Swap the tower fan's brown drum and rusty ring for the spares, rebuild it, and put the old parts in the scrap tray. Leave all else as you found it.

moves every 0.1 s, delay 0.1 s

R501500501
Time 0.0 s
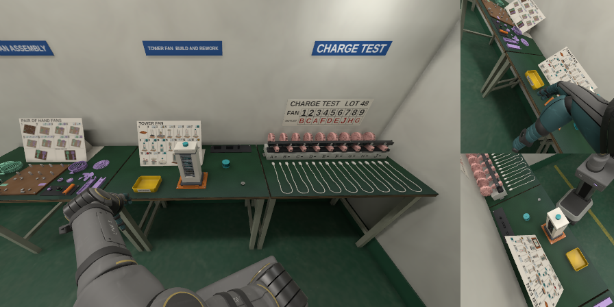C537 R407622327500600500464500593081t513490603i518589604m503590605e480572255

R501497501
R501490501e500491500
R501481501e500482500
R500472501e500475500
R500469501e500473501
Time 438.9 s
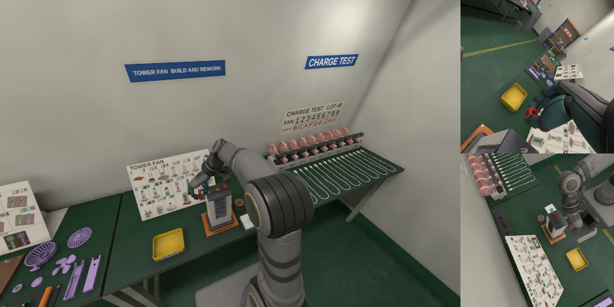C537 R468624351500600500408500462013t513526604i520551605m505553605e516554291

R514496519500463500500
R513498518500464500500
R512500517499466500500
R509502514499472500500
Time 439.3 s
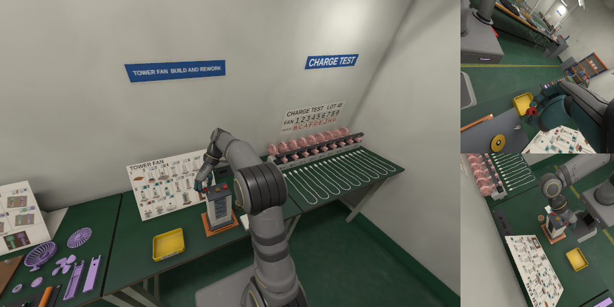C537 R473623358500600500437500422013t513526604i520551605m505553605e511561307

R507505510500481500500
R505506506500490500500
R503505503
R501502501500498500500
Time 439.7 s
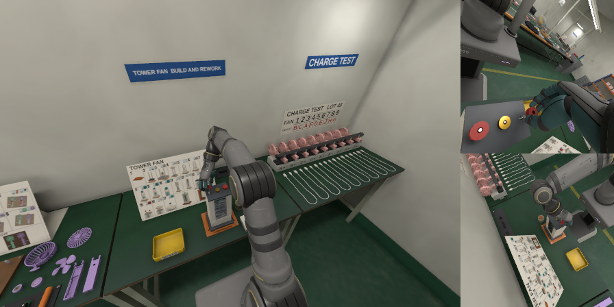C537 R475625360500600499451500413013t513526604i520551605m505553605e510565312

R500501501
Rt500512496
hold
R501500500
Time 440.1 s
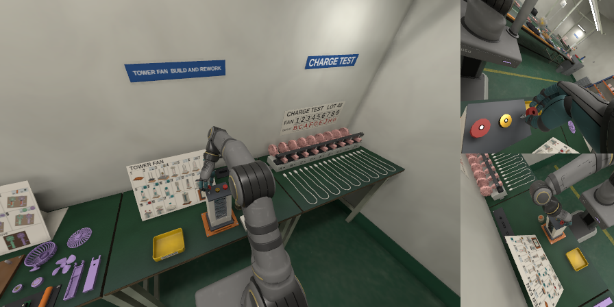C537 R475625360500600500452500412013t513526604i520551605m505553605e509565312

hold
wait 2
R500504500
R501508499
R501510499
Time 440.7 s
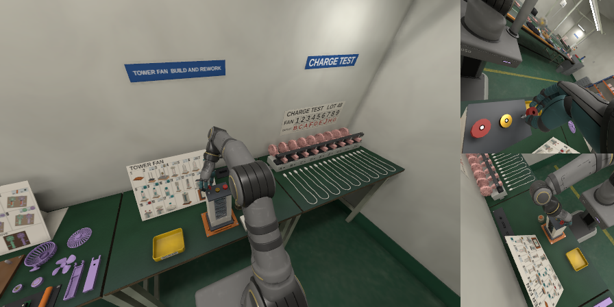C537 R475626360500600500452500412013t513526604i520551605m505553605e509565312

R501508500
R500505500
R500503500
hold
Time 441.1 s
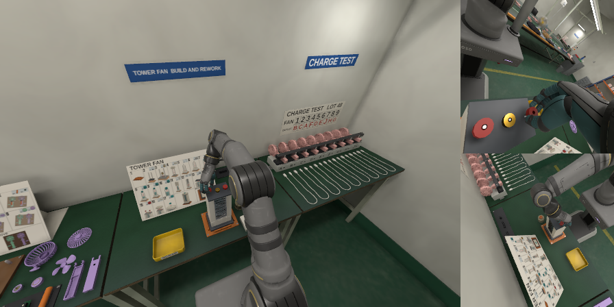C537 R475628360500600500452500412013t512526604i520551605m505553605e509566312

hold
hold
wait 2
R500503501500502500500
R500506501500505500500
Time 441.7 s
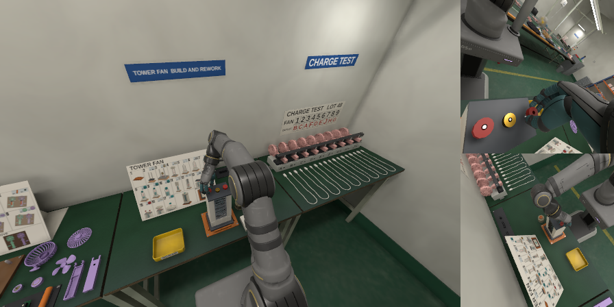C537 R475629360500600500452500412013t512526604i520551605m505553605e509566312

R500506501500513500500
R500503500500523500500
R500501500500540500500
R500500500500554500500
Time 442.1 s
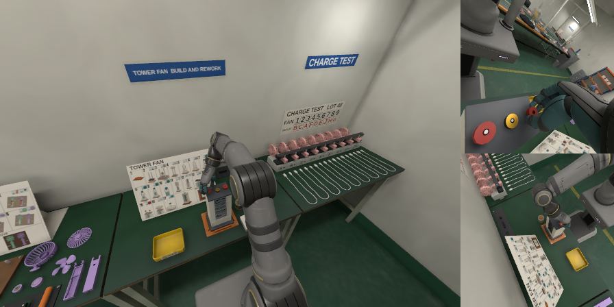C537 R475630360500600500437500423013t512526604i520551605m505552605e511563309

R500500501500564500500
R500500501500567500500
R500500501500568500500
R500500502501568500500
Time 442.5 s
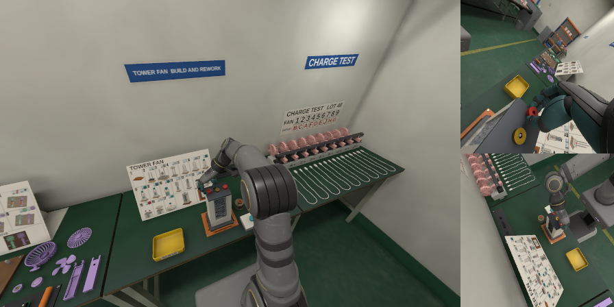C537 R475630360500600499401500487013t512526604i520551605m505552605e517554294

R501501502501565500500
R501501502500561500500
R501501502500555500500
R501500502501548500500
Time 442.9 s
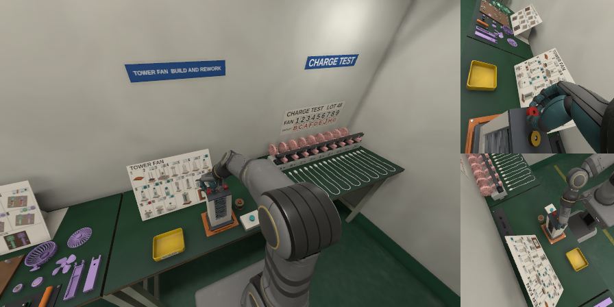C537 R475631360501600499420501560013t512526604i520551605m505553605e522551280

R501500502501542500500
R501500502501540500500
R501501502500540500500
R501501502500541500500
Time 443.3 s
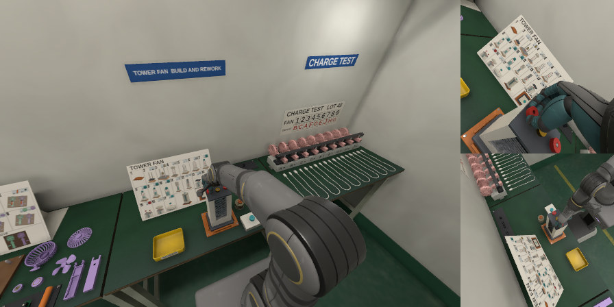C537 R475630360500600499460501592013t512526604i520551605m505553605e522551275

R502501502500542500500
R502500502500549499500
R502500502500559499500
R502500502501566499500
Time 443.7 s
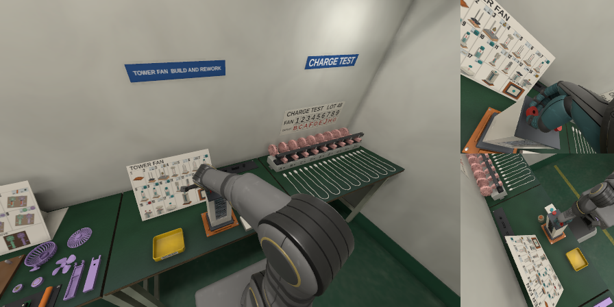C537 R475630360499600498512502599013t512526604i520551605m505553605e519551280

R502500502501569499500
R503500502500569498500
R503501501499570499500t503513497m500494498
R502501501499570499500
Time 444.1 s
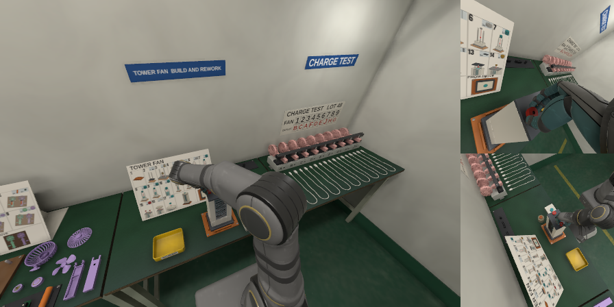C537 R475630361499600500580501559013t512525604i520550605m505552605e510556296

R502501500499568499500
R502501500499550498500
R502501500499528498500
hold
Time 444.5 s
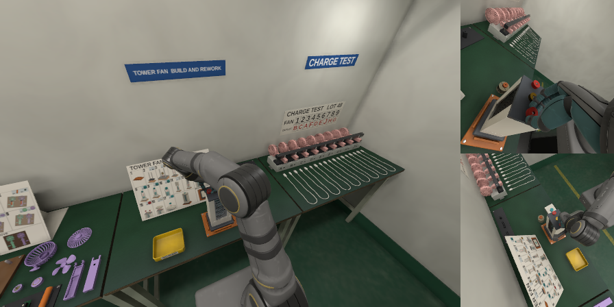C537 R475630361500600501600500492013t512525605i520550605m505552605e503564307

R501500500499503500500
hold
Rt502512497i499496499m500496499
R502500500499499500500t501505499i500498500m500498500
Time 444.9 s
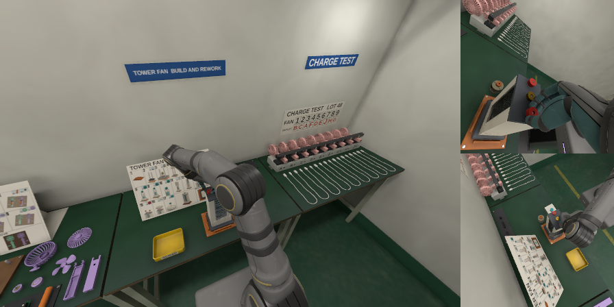C537 R475630361500600501599500487013t512525605i520550605m505552605e503564308

R502500500499497500500t500499500i500500499m500500499
R502499500499494500500t500499500i500501500m500501500
R501499501500491500500t500499500i500502500m500502500
R500498501500476500500t500499500i500503500m500503500
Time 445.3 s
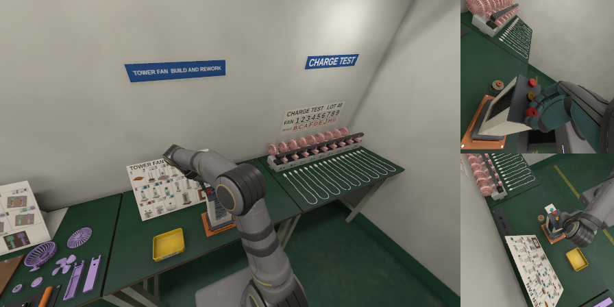C537 R475630360500600500600500490016t512523605i520551605m505553605e503564307

R500498501500457500500t500496500i500505500m500505500
R500497500500441500500t500495499i500506500m500505500
R501498500500434500500t500497499i500505500
R501499500500433500500t500499500
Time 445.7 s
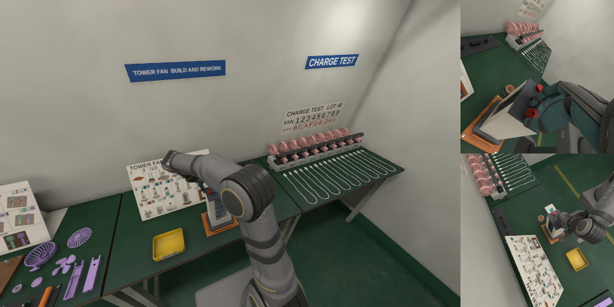C537 R475630361500600499591500542026t512519604i520557605m505558605e510557296

R500499500500433501500i500502500
R500499500500433501500
R500499500500433501500
R500499500500440501500
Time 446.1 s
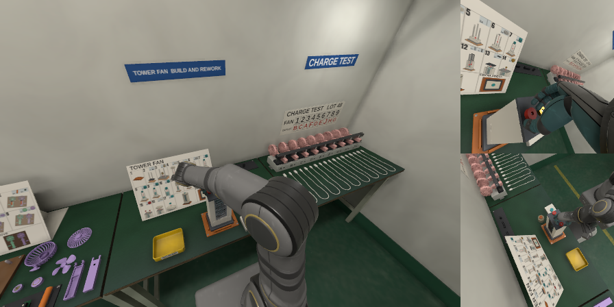C537 R475630361500600499532501595028t512518605i520559605m505559605e518551280

R501499501501449501500
R500499502501456501500
R501499502501459501500
R501499502500460501500
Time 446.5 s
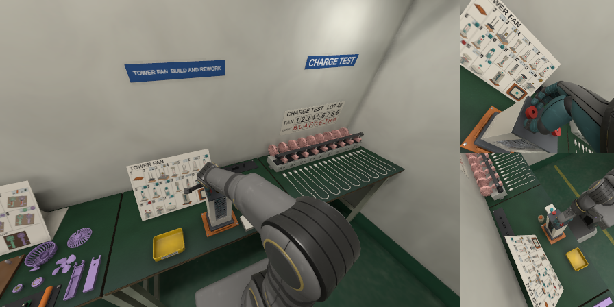C537 R475630360501600499470501596028t512519605i520559605m505559605e522551275

R501499502500460501500
R500499502500458501500
R499499501501452501500
R499499501501445501500
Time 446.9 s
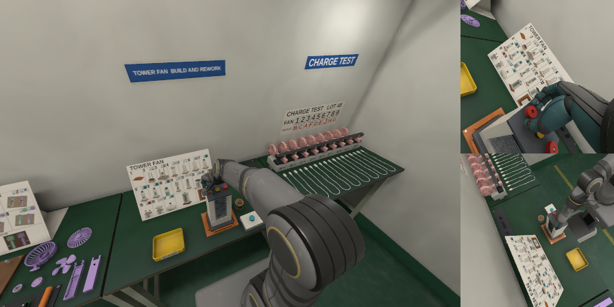C537 R475630360501600499429502571028t512519605i520559605m505559605e522551279

R499499501501438501500
R499499501500434501500
R500500500500432501500
R501500500499432501500
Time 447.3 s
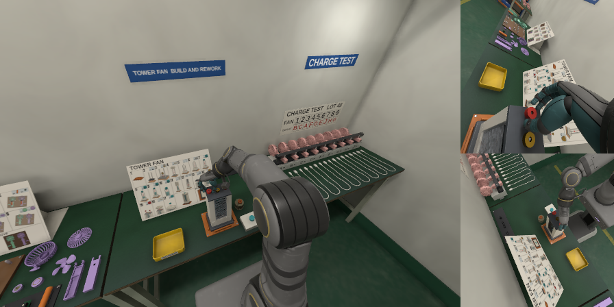C537 R475629360501600500400501505028t512519605i520560605m505559605e517554294

R502501500499432501500
R502502500499432500500
R501503500499432500500
R501502500499435500500
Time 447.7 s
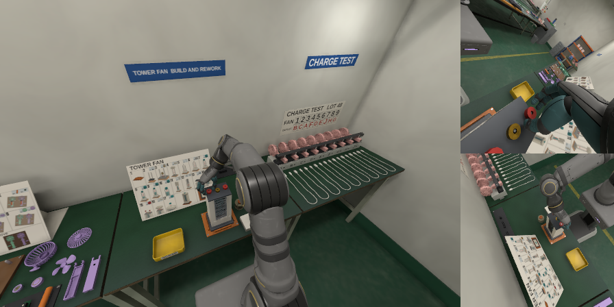C537 R475630360500600500421500438028t512519605i520560605m505559605e512561306

R501502500499454500500
R501501500500475500500
R501500500
hold
